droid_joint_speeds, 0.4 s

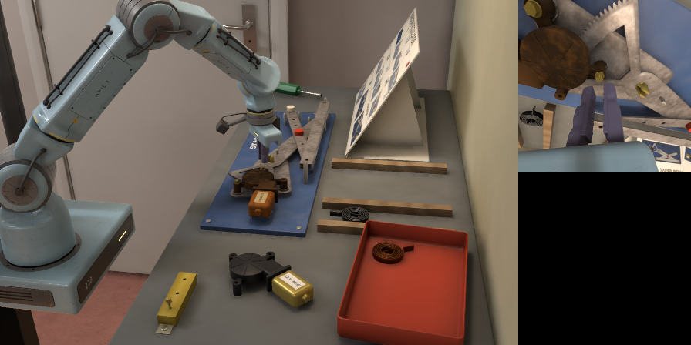R joints -22 39 25 97 -36 56 7, 479 332 74, 1 0 -100, -55 83 0, 12. Torso joints 572. Base. Camera 768 -1006 727, -19 87 -46, 98 20 -4

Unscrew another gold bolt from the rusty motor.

[-0.02, 0.05, -0.03, 0.03, 0.00, -0.10, 0.07, 0.84, 0.000, 0.000, 0.000, 0.000]
